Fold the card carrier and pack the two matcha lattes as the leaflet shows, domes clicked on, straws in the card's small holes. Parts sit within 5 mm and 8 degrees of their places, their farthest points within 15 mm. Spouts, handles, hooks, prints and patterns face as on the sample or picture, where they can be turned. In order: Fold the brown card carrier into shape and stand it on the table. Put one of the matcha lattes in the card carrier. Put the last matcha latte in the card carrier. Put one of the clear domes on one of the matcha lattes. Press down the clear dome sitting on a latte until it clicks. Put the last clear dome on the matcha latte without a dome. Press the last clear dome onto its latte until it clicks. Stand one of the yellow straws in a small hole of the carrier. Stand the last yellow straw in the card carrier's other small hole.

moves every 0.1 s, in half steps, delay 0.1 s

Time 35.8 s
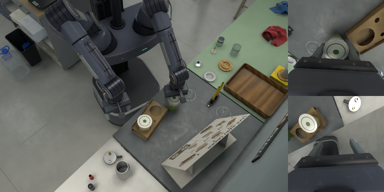C561 R471766376500600500410500456090e427660421 L539791408500600500402500482072e511677457

hold
hold
L499498502500500500504
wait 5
R478492503500502500500 L500478503
R452486505498506499500 L497454500500498500500e487480515
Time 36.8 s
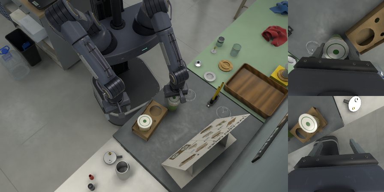C561 R471766376500600500410500456090e427660421 L539791408500600500402500482072e511677457

R422480508498510499500 L484428491498496499500
R405478507500512500500 L466412482498494499500
R395478508500512500500 L444420471500488500500
R395478508500512500500 L430440464500484500500
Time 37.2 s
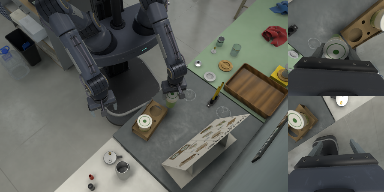C561 R453762377500600500407500463090e418656428 L534776405501600500402501479072e506671461

R395476508500512500500 L419462458500484500500
R397476509502512501500 L419476458499484502500e450524493
R418482507502508501500 L447506474499488502500e465530487
R441486506500506500500 L478528489e486526485
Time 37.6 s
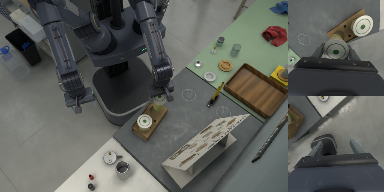C561 R431757378500600500404500471090e410652437 L517770397500600500406500467072e496673462

R469490505499504502500 L497524498e500514490
Le502504494
L500496503498500499500
L500496503
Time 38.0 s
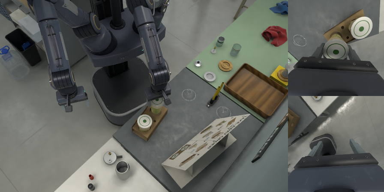C561 R425756379500600500404500474090e408651440 L516774396500600500406500466072e495676460

hold
hold
hold
L502494504
hold
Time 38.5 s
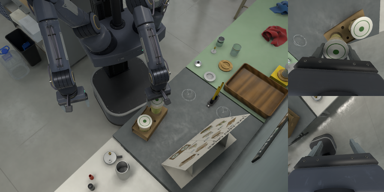C561 R425756379500600500404500473090e408651440 L516774396501600500406501466072e494676460

hold
hold
L500518503
L500542503
L500560503502500501500
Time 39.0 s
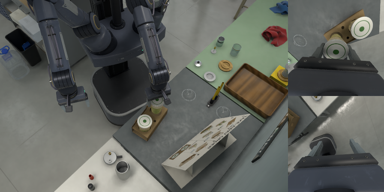C561 R425756379500600500404500473090e408651440 L516776396501600500406501466072e494677460

L499562502
L500550503
L500532503498500499518
L500514503
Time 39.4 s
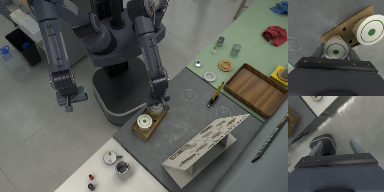C561 R425756378500600500404500473090e408651440 L516789396500600501406500466072e495683455

hold
hold
hold
hold
L502474504
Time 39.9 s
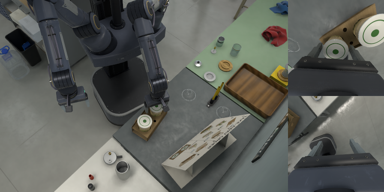C561 R425756379500600500404500474090e408651440 L516791396501600500406501466090e495684455

L502448504
R500498503 L508420506
L521408515e506452532
L548430533500498503500e519454531
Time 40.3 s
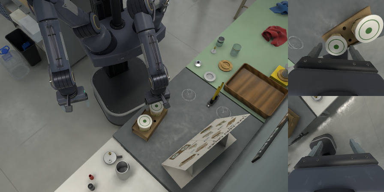C561 R425756379500600500404500473090e408651440 L516781396501600500406501466090e495679458

L572470550
L586508558500496500500
L586532558
L583542556500498500500
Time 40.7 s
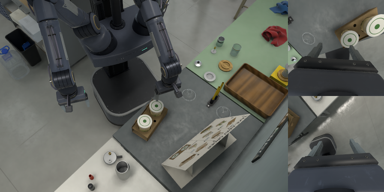C561 R425756379500600500404500473090e408652440 L530774405500600500407500464090e502670463

L585546560500498500500
L585544560500496500500e555506489
L582544558
L585548557500498500500
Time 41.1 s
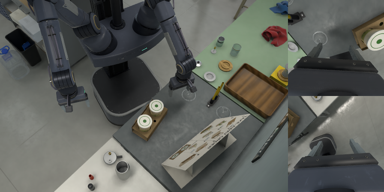C561 R425756379500600500404500473090e408651440 L547783417499600500407499463090e514670462

L575550550500498500500
L550552534
L524548518
L508530509
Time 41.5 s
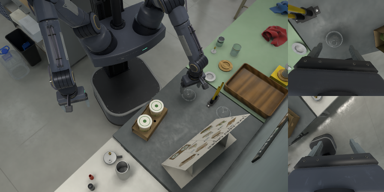C561 R425756379500600500404500473090e408651440 L563794427499600500408499461090e527674459

hold
hold
hold
hold
hold
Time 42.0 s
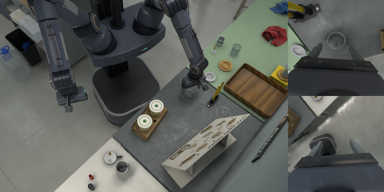C561 R425756379500600500404500474090e408651440 L564798427500600500408500461090e529676458

L500498500
hold
L500500500
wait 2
L500512503
L499528504
